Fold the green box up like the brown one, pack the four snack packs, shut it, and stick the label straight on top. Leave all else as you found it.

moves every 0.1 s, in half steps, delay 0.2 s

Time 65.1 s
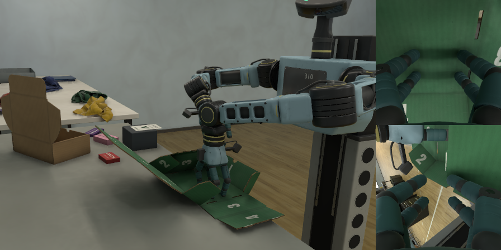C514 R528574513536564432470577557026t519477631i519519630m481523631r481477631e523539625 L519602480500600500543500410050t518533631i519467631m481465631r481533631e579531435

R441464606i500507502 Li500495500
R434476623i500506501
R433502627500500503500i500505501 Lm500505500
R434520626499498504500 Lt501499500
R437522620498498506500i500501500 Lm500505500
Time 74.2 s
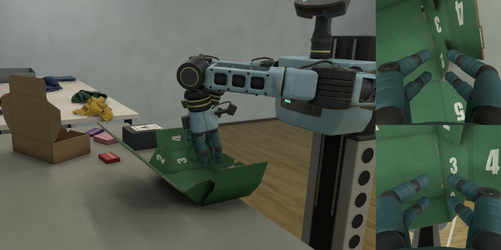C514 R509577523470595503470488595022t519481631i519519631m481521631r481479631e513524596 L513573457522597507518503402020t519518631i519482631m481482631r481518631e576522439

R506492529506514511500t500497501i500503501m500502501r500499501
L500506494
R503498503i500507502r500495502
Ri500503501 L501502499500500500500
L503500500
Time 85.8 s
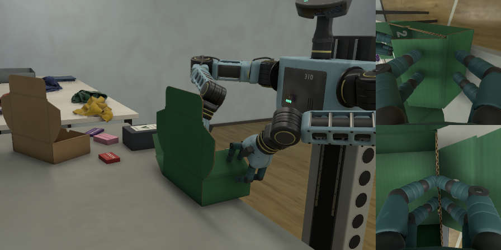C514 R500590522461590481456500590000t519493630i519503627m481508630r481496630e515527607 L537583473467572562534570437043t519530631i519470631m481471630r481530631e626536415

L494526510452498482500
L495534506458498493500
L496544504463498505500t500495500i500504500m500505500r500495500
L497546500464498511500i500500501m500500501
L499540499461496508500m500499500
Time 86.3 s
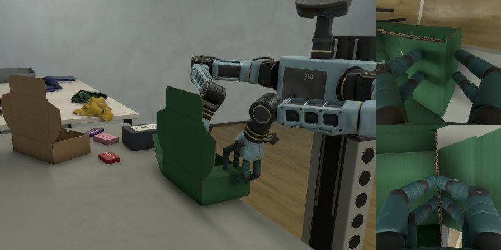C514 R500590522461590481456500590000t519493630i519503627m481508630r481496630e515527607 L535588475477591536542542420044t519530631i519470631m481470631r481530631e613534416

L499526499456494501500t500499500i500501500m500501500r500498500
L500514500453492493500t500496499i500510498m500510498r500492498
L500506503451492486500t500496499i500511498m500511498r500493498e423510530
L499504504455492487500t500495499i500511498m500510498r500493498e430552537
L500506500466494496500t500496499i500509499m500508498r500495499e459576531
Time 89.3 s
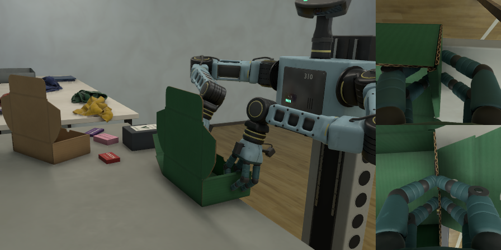C514 R500590522461590481456500590000t518493630i519503627m481508630r481496630e515526607 L536596472473596493546507411003t519509628i519490628m481490629r481509628e604546421

R501506501t500505498i500494497m500492496r500508496 L499500504491498495500t500493497i500513493m500518490r500486493
R501502501t500499500i500501500m500501500r500499500 Lt500494497i500510495m500515492r500488494
Rt500497500i500503500m500503500r500497500 Lt500495498i500508496m500513493r500490495
Rt500495500i500505501m500505500r500495500 Lt500496499i500506498m500511495r500491496
Rt500494500i500511503m500507500r500489500 Lt500496499i500505499m500510496r500491497
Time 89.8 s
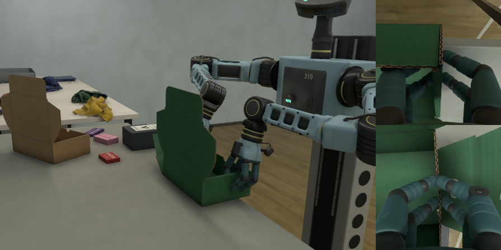C514 R500590522461590481456500590000t518492630i519503627m481510631r481495630e515526607 L535596473475596489547502412004t519510629i519490628m481490628r481510629e601546423

R503496503t500494501i500515504 Lt500496499i500504499m500509496r500492497
R515466508i500515504r500493501 Lt500497499i500503499
R528436511497506497500t500503501i500501502m500496500r500503501 Lm500509496r500492497
R535426499491534486500m500496500r500504500 Lm500508496r500493497
R536434484483566474500t500505500i500495500m500496500r500505500 Li500503499
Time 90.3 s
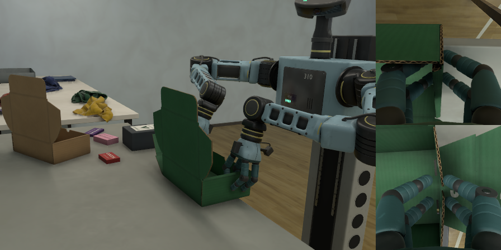C514 R500589522462591482456500590016t519484631i519516630m481517631r481484630e515526607 L535596473475596489547502412005t519511629i519489628m481490628r481511629e601546423

R532452464476594463500t500506500i500494500m500495500r500505500
R526466456472608459500t500505500i500495500m500495500r500505500e491496447
R524476452472614456500t500505500i500495500r500505500e492500445
R522478450470616455500t500504500i500495500m500495500r500505500 Li500502499
R521480449470618455500i500495500m500495500r500504500
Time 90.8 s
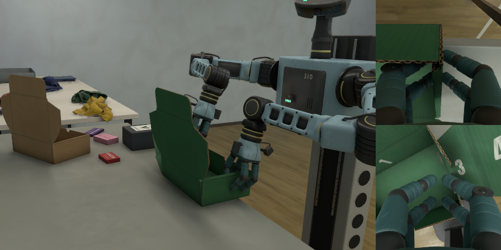C514 R507578519470594485500515599004t518492631i519511631m481511631r481490631e514523602 L535596473475596489547502412006t519511629i519489628m481490628r481511629e600546423

R521482449470618458500i500495500m500495500
R521484446473618458500t500505498i500494498m500495498r500505498
R519488442475620459500i500494497m500495497r500506497
R517496435478620459500m500496498r500506498
R517502427483622459500i500494497m500495498r500506498
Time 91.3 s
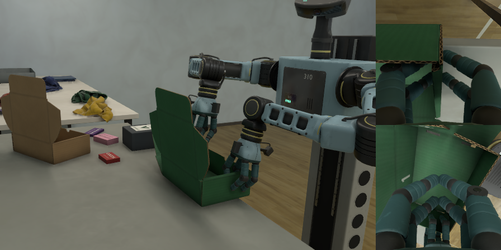C514 R511574508487598483576521562000t518494632i519507632m481507632r481493632e513524594 L535596473475596489547502412006t519511629i519489628m481490628r481511629e600546423

R516508418488622460500r500506498
R516514413492622458500e511508421
R516516410493622459500e515510420 Le497494500
R514518408495622458500t500504498
R516520407495616461500t500503498r500505497
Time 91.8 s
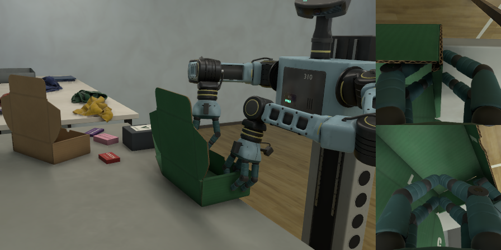C514 R514574493499597478598497482000t518495631i519507631m481507631r481495631e514527581 L535596473475596489547502412006t519511629i519489628m481490628r481511629e600546423

R519524410495606463500i500495497m500495497
R522528415496576475500
R522530426498544487500m500496498
R517524451498518496500i500495498r500504498
hold
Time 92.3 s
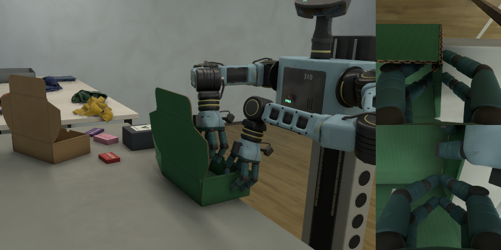C514 R518579474506596473555474420000t518495631i519507631m481507631r481495631e518530565 L535596473475596489547502412006t519511629i519489628m481490628r481511629e600545422

hold
Rt500502499i500495498
hold
hold
hold
Ri500496498
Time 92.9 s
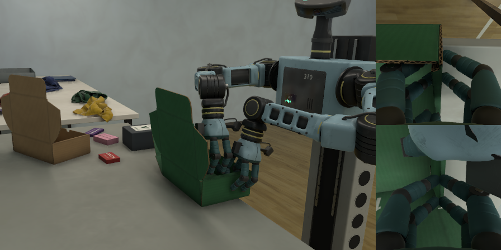C514 R519582468506596472548473417000t518495631i519508631m481507631r481494631e521532559 L535596473475596489547502412006t519511629i519489628m481490628r481511629e600545422

R500498503m500496498
Li500502500
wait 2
R502506504
R500514506t500502499
R500520506m500497498
R499522504r500503498 Li500503499
R500520503t500503499
R500520503
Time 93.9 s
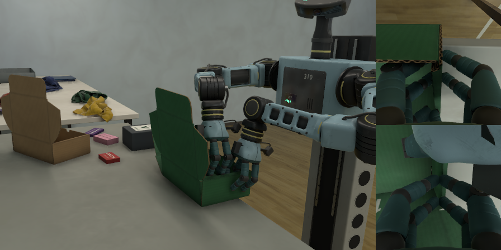C514 R519583468506596472548472417000t518495631i519508630m481508630r481495631e521532560 L535596473475596489547502412006t519511629i519488629m481490628r481511629e600545422

hold
Rt500502499
R501506501
R501496501
R501494501
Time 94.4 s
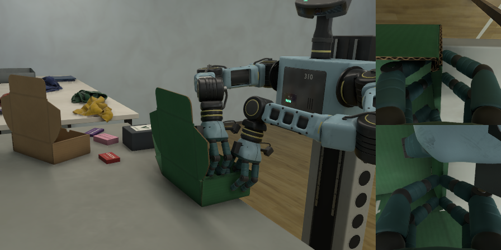C514 R519584468507596471548472417000t518496630i519508629m481507630r481494630e521533560 L535596473475596489547502412006t519511629i519488629m481489628r481511629e600545422

R501494501
Ri500496499
Rt500501499
Lm500508497
hold
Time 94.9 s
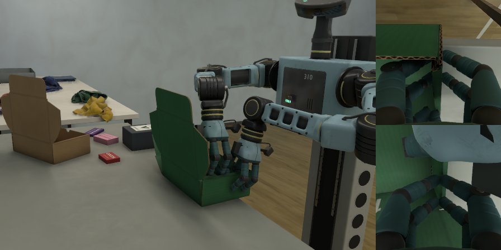C514 R519583468506596472548473417000t518495630i519508631m481507630r481494630e521532560 L535596473475596489547502412006t519511629i519488629m481489628r481511629e600545422

R503500500 Lt500492496i500511495m500516492r500486493
R504502498 Lt500485492i500522488m500526484r500476486
R504506498 L500500503501500501500t500492496i500511495m500514493r500487494
R504512501 L500498503504500504500t500501500i500499500m500499500r500501500
R503514503 Lt500503501i500497501m500497501r500503501
R502518504t500503499 L500498503504502504500
R502520504 Li500498500m500499500r500501500
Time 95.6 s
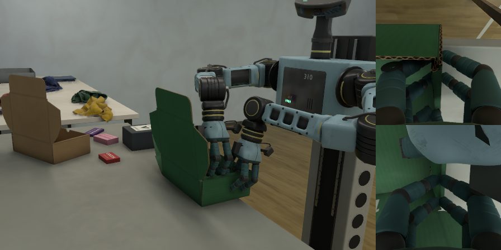C514 R520583467506596472548473417000t518494630i519507630m481507630r481494630e521532559 L535596473475596490547503412005t519510628i519489628m481490628r481510628e601545422

R500524503
R501526501
R501530501
R502532504
R502532504 Lm500501499
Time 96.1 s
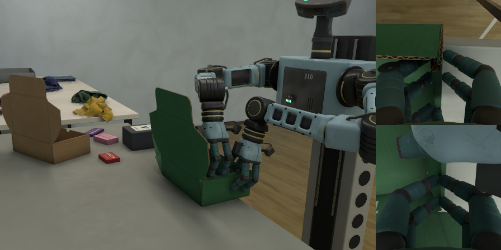C514 R520584467507596471548471417000t518495630i519508629m481507630r481494630e521533559 L535596473473596492546505411012t519513629i519485629m481486629r481513629e602545422

Li500502500
Lm500502499
Rt500501500 Lr500499499
Li500502499
hold
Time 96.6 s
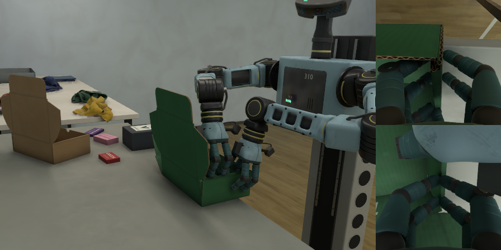C514 R520584467508595471547471417000t518496630i519509628m481507630r481494630e521534559 L535596473473596492546505411012t519513629i519485629m481486629r481513629e602545422

Li500502499
Rt500502499
Lm500502499r500498500
Rm500497499 Lt500500499i500502499
hold
L497498500
L496500499t500499500
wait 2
Li500502500m500502500
hold
Lr500498499
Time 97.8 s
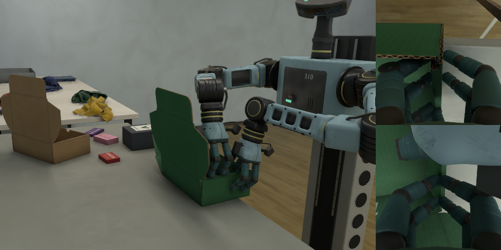C514 R520584467508595471547471417000t518496630i519509628m481508630r481494630e521534559 L535596473473596492546505411011t519513629i519486629m481487629r481513629e602546422

hold
R501520501
R503510503 Lt500503502i500499501m500498502r500502502
R503500503 L497500500499498499500t500500501i500504500m500502500r500497500
R503490503 L499500501497498497500t500496499i500509497m500508498r500492498
R502488504 L500500503496498496500t500494498i500511496m500510496r500490496
R502486504 L502500504494498498500t500493498i500511496m500510496r500489496
R500488506t500501499 L502500504i500508497
Lm500508497
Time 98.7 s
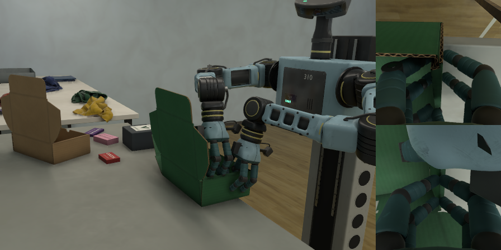C514 R520583467507596472548472417000t518495630i519508630m481508630r481494630e521533559 L534596473474596490547504412006t519512629i519490629m481490629r481512629e601546422

R500496503
Lr500490496
hold
hold
Rm500496499
hold
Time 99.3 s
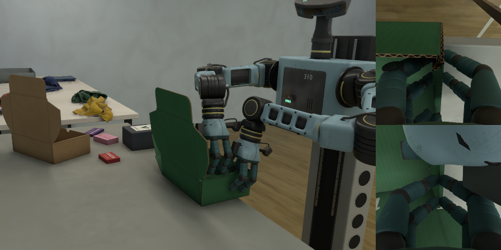C514 R520582468506596472548473417000t518494630i519507630m481507630r481494630e521532560 L535596473475596489548502412005t519511630i519490629m481490629r481511629e600546423

hold
L502500504
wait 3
R500506503
R499512504
R500518506
R500518506
R502516504t500503500
R502520504t500503499
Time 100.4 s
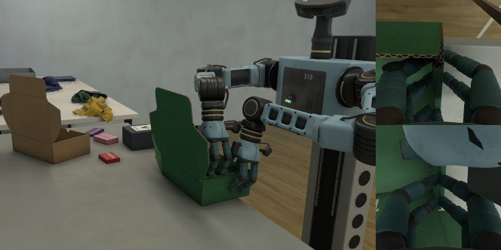C514 R519583468506596472548473417000t518494630i519507630m481507630r481494630e521532560 L535596473475596489548502412005t519511630i519490629m481490629r481511629e600546423

R502524504
R502526504
R502528504
R503528503
L501498501
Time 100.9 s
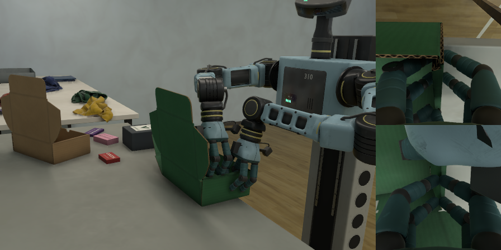C514 R519584468507595471547471417000t518495630i519508629m481507630r481494630e521533560 L535596473475596488548502412005t519511630i519490629m481490629r481511629e600546423

hold
hold
Lt500497499i500505499m500506498r500493498
Lt500498499i500503499m500504499r500495498
Rm500497499 Lt500499499i500502499m500503499r500496498
Lt500499500r500497499
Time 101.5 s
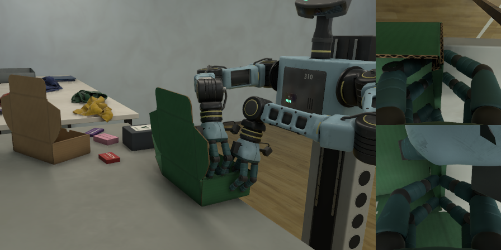C514 R519584468508595471547471417000t518495630i519508628m481507630r481494630e521533560 L535596473475596488548502412006t519511630i519489629m481490629r481511629e600546423

L501500501i500501500m500502499
Lt500499500r500497499
Lt500500499i500501500m500501500
hold
R503526503 Li500501500r500498500
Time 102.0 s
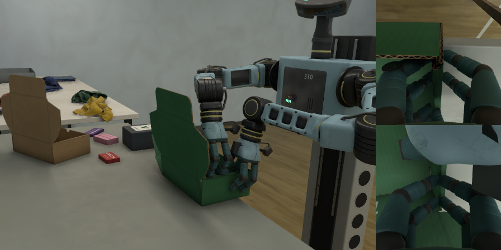C514 R519584468508595471547471417000t518495630i519508628m481507630r481494630e521533560 L535596473475596488547502412007t519512630i519489630m481489630r481512630e600546423

R503528503 Lt500500501
R503530503
R503532503 Li500501499r500499499
R503534503
Lm500501499
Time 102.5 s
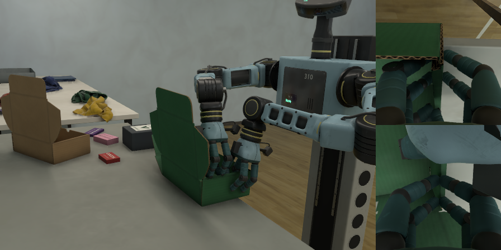C514 R519584468508595471547471417000t518495630i519508628m481507630r481494630e521534560 L535596473475596488548502412008t519513630i519488630m481488630r481512630e600546423

Rt500501500 Lt500498499i500503499m500503499r500497499
hold
hold
Rt500501499 Lt500499500i500501500m500501500r500498500
Lt500501500i500499500m500499500r500501500
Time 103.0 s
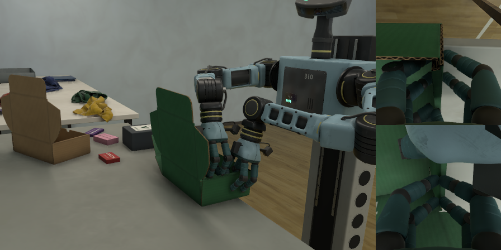C514 R519584468508595471547470417000t518495630i519508628m481507630r481494630e521534560 L535596473475596488547502412007t519512630i519489630m481489630r481512630e600546423

R502532504 Lt500503500i500498500m500498500r500502500
Lt500505500i500496500m500496500r500505500
Lr500504500
Li500497500m500497500r500502500
Lt500502501i500497501m500497501r500502501
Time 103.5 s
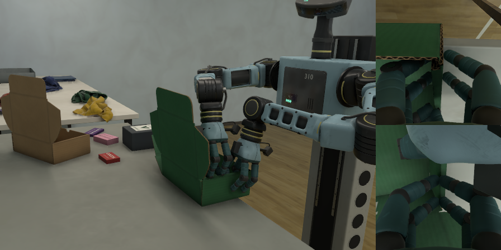C514 R519584468508595471547470417000t518495630i519508628m481507630r481494630e521534560 L535596473475596488547502412013t519516630i519486630m481486630r481515630e600546423

Rt500502500 Li500497501m500497501r500502501
Li500497501m500497501
Lt500501500r500502500
R503534503
Lr500501500
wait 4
L497500497
Rt500502499
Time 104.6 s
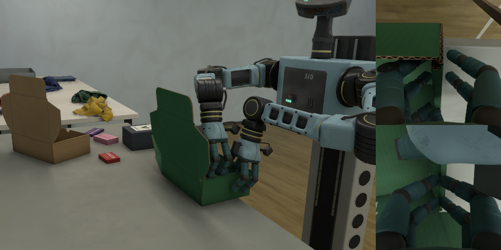C514 R519584468508595470547470417000t518495630i519508628m481507630r481494630e521534560 L535596473475596488547502412021t519519631i519482631m481482631r481519631e600546423

hold
hold
hold
R502534504496498502500
R500536506490498496500 L500502500
R499536507484498494500
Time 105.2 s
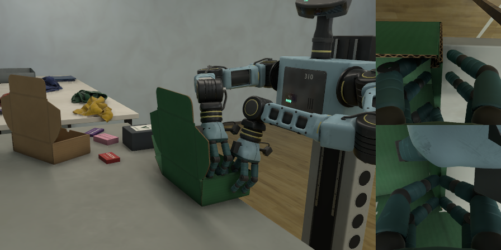C514 R519584468508595470547470417000t518495630i519508628m481507630r481494630e521534560 L535596473475596488547502412021t519519631i519482631m481482631r481519631e600546423

R499534507484498494500
R499534507487498497500t500502499
R500532506493498499500i500495501r500504499
Ri500494501m500495498
Rt500504498i500490499m500491496r500507497
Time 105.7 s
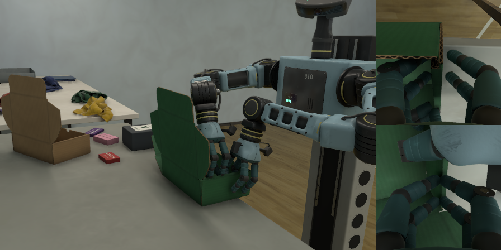C514 R519585469514590460545458422000t518496630i519510628m481509631r481495630e518537566 L535596473475596488547502412021t519519631i519482631m481482631r481519631e600546423

R503530500502500504500t500504499
Rt500504499
Rt500501500i500493500m500495498r500502499
hold
R501532501506500505500
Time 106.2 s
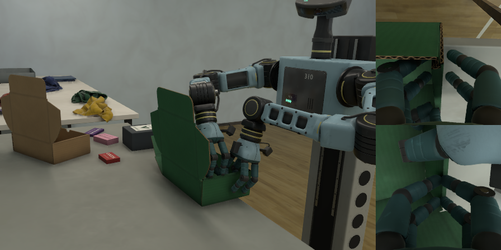C514 R519585469515589457545455423000t518497630i519510629m481509631r481496630e518538568 L535596473475596488547502412021t519519631i519482631m481482631r481519631e600546423

R503532500509500508500
R503532500512500511500i500492500
R504534498513500512500
R504534498515500510500t500502499
R504536498515500510500
hold
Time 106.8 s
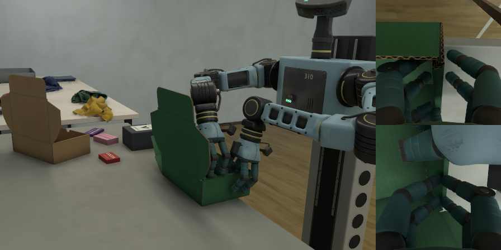C514 R519585469513591461546459421000t518497630i519511629m481509631r481496630e518537566 L535596473475596488547502412021t519519631i519482631m481482631r481519631e600546423

hold
hold
Rt500502500
R503538500505500507500
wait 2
R501536501i500492501
R501534501t500502499
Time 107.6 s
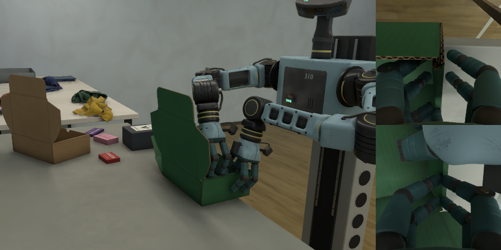C514 R519585468512593464546463420000t518497630i519510629m481509631r481496630e519536564 L535596473475596488547502412021t519519631i519482631m481482631r481519631e600546423

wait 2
Rr500503499 Lt500495500i500505500m500505500r500496500
hold
R503534500 Lm500505500r500496500
Lt500495500i500505500m500505500r500496500
Lt500495500i500505500m500505500r500496500
Rm500495498 Li500505500m500505500r500496500
Lt500501500i500505500m500505500r500496500
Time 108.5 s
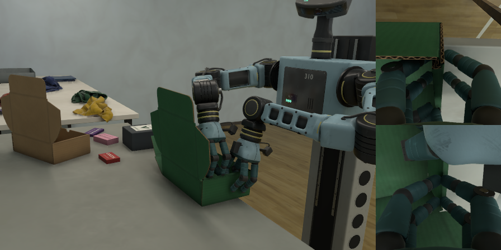C514 R519584468512593464546463419000t518497630i519510629m481508631r481495630e519536564 L535596473475596488547502412011t519514631i519486631m481487631r481515631e600546423

Lt500499499i500501499m500502499r500499500
Lt500495498i500506497m500506497r500495498
Lt500491497i500510495m500511495r500490496
Lt500490496i500513494m500513494r500487494
Lm500513494
hold
Lr500489495
hold
hold
hold
L499502499
hold
Rr500503499
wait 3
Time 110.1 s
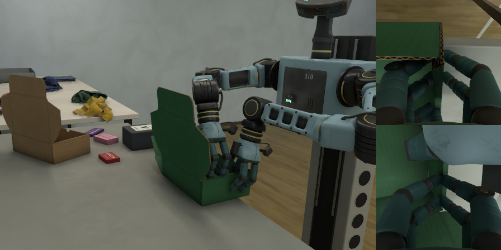C514 R519584468512593464546463419000t518497630i519510629m481508631r481495630e519536564 L535596473475596488547502412004t519510631i519490631m481490631r481511630e600546423

hold
L499504499
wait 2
Lt500494498i500509496m500510496r500492496
Lt500498499i500503499m500503499r500497499
Ri500493500 Lt500501500i500499500m500499500r500501500
Lt500503500i500497500m500497500r500503500
Lt500505500i500495500m500495500r500505500
Lt500510500i500490500m500489500r500510500
Lt500508500m500491500r500507500
Lt500505500i500494500
Lm500498500
hold
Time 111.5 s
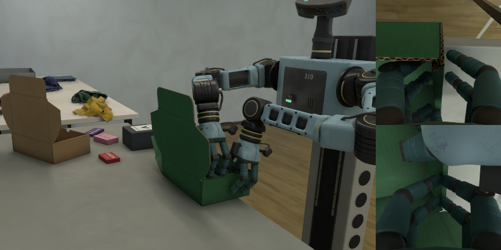C514 R519585468512593464546463419000t518497630i519510629m481508631r481495630e519536564 L535597473475596488547502412022t519520631i519481631m481481631r481519631e600546423

Rt500501499
hold
L500496497501502501500
Rt500502499 L503470497507504507500
L505440497516506515500
L510418495522510520500
L512414489530512521500t500496500i500505500m500505500r500496500
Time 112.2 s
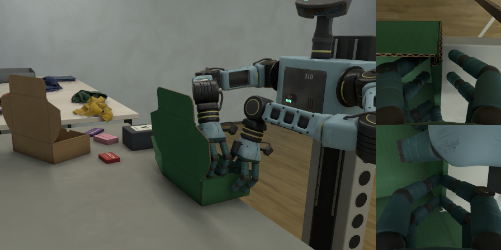C514 R519585468512593464546463420000t518497630i519510629m481508631r481495630e519536564 L535594473473596491546504412026t519521631i519479631m481479631r481521631e601546422

L516434461545514518500
L517458427563516516500t500496500m500505499
L508484400576516514500t500496500i500505500m500506500r500496501
Rm500496498 L490500390582516516500t500496500i500505500m500505500
L455522394583512518500t500496500m500505500r500496500
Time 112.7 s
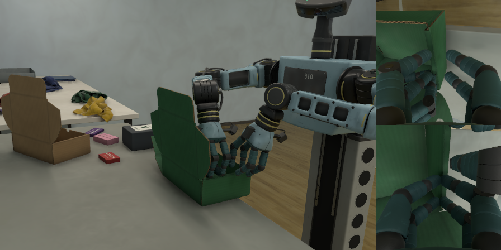C514 R519585468512593464546463420000t518497630i519510629m481508631r481495630e519536564 L538581467462590521536535414018t519517631i519483631m481484631r481517631e619540416

Ri500493501r500503499 L423540403583508520500t500496500i500505500m500505500r500495500
L400556411582506522500t500496500i500505500m500505500r500494500
L389564423581504521500t500496500i500505500m500505500
L383562448566502519500t500496500i500505500m500505500r500495500
L385556479549502514500t500496500i500505500m500504500r500495500
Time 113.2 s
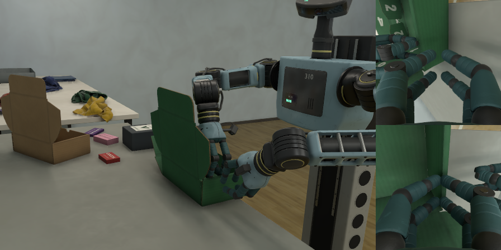C514 R519585468512593464546463419000t518497630i519510629m481508630r481495630e519536564 L526586449458559569523581445005t519511631i519490631m481491631r481511631e627544416

L395544516527500508500t500496500m500503500r500495500
L409532545513500503500t500499500i500501499m500501499r500498499
Rm500496499 L432518565t500494497i500510495m500511495r500489495
Rr500503498 L455510572t500496498i500506497m500507497r500493497
L482504559t500495498i500508497m500509496r500491496
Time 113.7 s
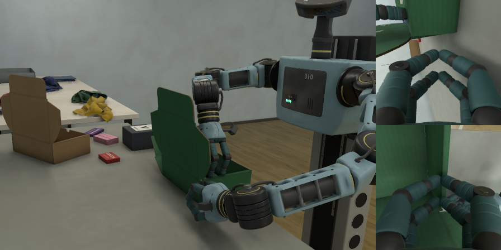C514 R519585468512593464546463419000t518497630i519510629m481508630r481495631e519536564 L506595447455534583516594470000t519508631i519494631m481493631r481507632e601558427

L504502541t500497499i500505498m500506498r500494498
L511500521
Lt500498499r500495498
hold
Rr500503499 Lm500505497
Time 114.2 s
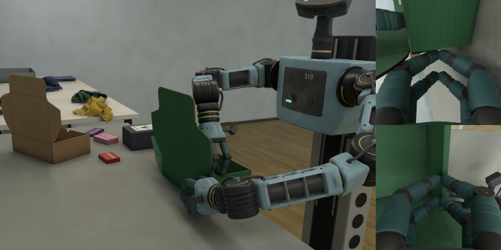C514 R519585468512593464546463419000t518497630i519510629m481508631r481495630e519536564 L503595457455534582516594470000t519507631i519494631m481494631r481507632e600560429

hold
Li500504498
Lr500495497
L500502503m500505498
L503502503t500498499
Lr500496498
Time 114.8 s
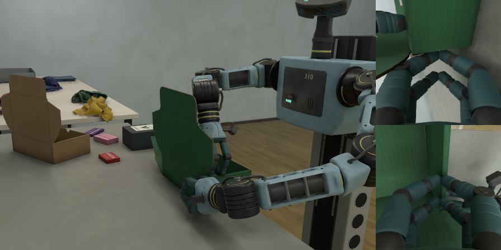C514 R519585468512593464546463419000t518497630i519510629m481508631r481495630e519536564 L503595457455534583516594470000t519507631i519495631m481494631r481507631e600560428

L503502503
hold
hold
Lm500504498
hold
